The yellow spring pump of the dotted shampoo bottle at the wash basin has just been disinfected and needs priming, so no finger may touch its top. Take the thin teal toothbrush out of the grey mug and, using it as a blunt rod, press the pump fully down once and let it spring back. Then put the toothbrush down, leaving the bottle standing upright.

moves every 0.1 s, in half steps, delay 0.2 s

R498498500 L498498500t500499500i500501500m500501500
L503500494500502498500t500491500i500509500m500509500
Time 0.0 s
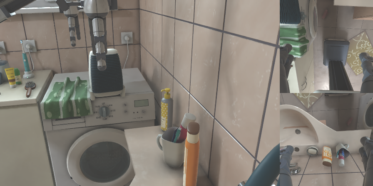C522 R478536392500600500483500598126t500425646i512574647m488574647e456485391 L437543496500600500518500402126t500575645i512426647m488426647e415492489

L510506487503502494500t500488500i500512500m500512500
L523516473503504488500t500489500i500511500m500511500
L537526458506508485500t500492500i500511500m500511500
L549532447506510481500t500493500i500511500m500511500
L553536444507510477500t500494500i500511500m500511500
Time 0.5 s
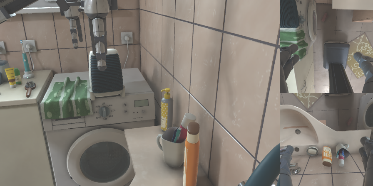C522 R478536392499600500483500598126t500425646i512574647m488574647e456485391 L441546492505600501516500401107t500562646i512439647m488439647e415493487

L555538442507510477500t500494500i500511500m500511500
L555538442507512477500t500494500i500511500m500511500
L557538440505512476500t500493500i500511500m500511500
L555538442505510476500t500492500i500511500m500511500
L555538442507510477500t500491500i500512500m500512500
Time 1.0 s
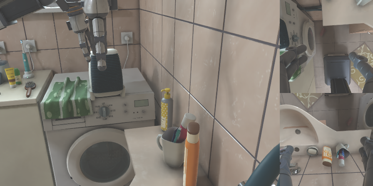C522 R478536392499600500483500598126t500425646i512574647m488574647e456485391 L455555479523597506507505400080t500553646i512456647m488456647e417503473

L555538442507510477500t500491500i500512500m500512500
L555538442507512477500t500491500i500512500m500512500
L555538442505512476500t500490500i500506500m500506500
L557538442505510474500t500488500i500506500m500506500
L557538442507510475500t500488500
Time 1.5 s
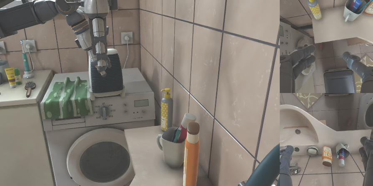C522 R478536392499600500483500598126t500425646i512574647m488574647e456485391 L470566464542590509499510400050t500540646i512473647m488473647e420514460

L557538442507512477500t500498499i500503499m500503499
L555538444507512477500t500490497i500509498m500509498
L557538444505512476500t500495500i500501500m500501500
L557538442505512476500t500491498i500505499m500505499
L557538444505512476500t500485496i500510497m500510497
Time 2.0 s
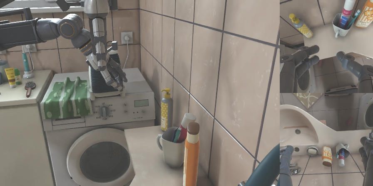C522 R478536392499600500483500598126t500425646i512574647m488574647e456485391 L486576450560580509493516402029t500526645i512480646m488480646e424527449

L557538444507512477500t500500501i500497501m500497501
L557538444505512476500t500505502
L557538442505514476500i500492502m500492502
L557538444505514476500
L559538445505514476500
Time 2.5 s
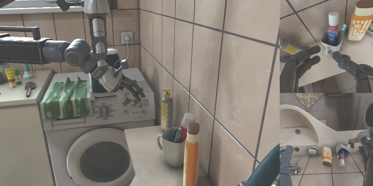C522 R478536392499600500483500598126t500425646i512574647m488574647e456485391 L499585437573568506487522403022t500520645i512481646m488481646e430542438

L557538448503514476500
L554536450503514478500
L545530459502512482500
L532520472501510488500
L516510486501506492500
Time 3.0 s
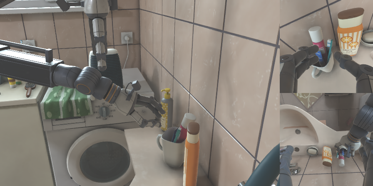C522 R478536392499600500483500598126t500425646i512574647m488574647e456485391 L516595422586551498480530407029t500524645i512477647m488477647e438558430

L505500495
hold
hold
L498498502
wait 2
L496494502
hold
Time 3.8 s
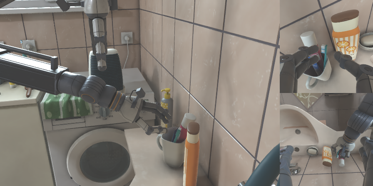C522 R478536392499600500483500598126t500425646i512574647m488574647e456485391 L519598419588547495478531408029t500524645i512477647m488477647e442563428

hold
hold
L504502502498500500500
L509508505498500498500
L515518510497500496500
L521524511497500496500
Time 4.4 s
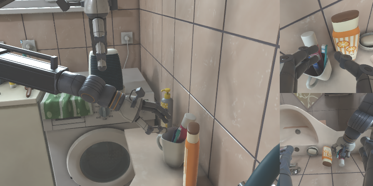C522 R478536392499600500483500598126t500425646i512574647m488574647e456485391 L519598419588547495478531407029t500524645i512477647m488477647e442563428

L525524509
L526524505498500498500
L522522503
L520520502
L516512502
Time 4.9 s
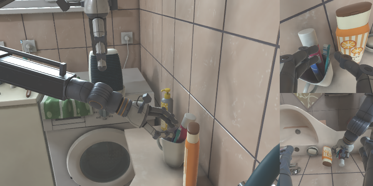C522 R478536392499600500483500598126t500425646i512574647m488574647e456485391 L525604421589545494479529407029t500524645i512477647m488477647e447570430

L510508501
hold
hold
hold
hold
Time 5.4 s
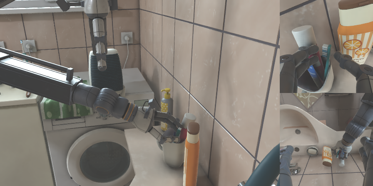C522 R478536392499600500483500598126t500425646i512574647m488574647e456485391 L529608421589545494479529407029t500524645i512477647m488477647e451573430

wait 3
Lt500495500i500505500m500505500
hold
Lt500495500i500505500m500505500
Lt500495500i500506500m500506500
Lt500495500i500506500m500506500
Lt500495500i500506500m500506500
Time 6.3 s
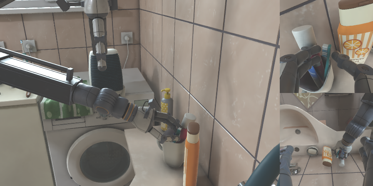C522 R478536392499600500483500598126t500425646i512574647m488574647e456485391 L529608421589545494479529407019t500518645i512482647m488482647e451573430

L498496500t500501500i500501500m500506500
Lt500501500m500506500
Lm500506500
Lm500506499
Lt500491497i500508497m500506497
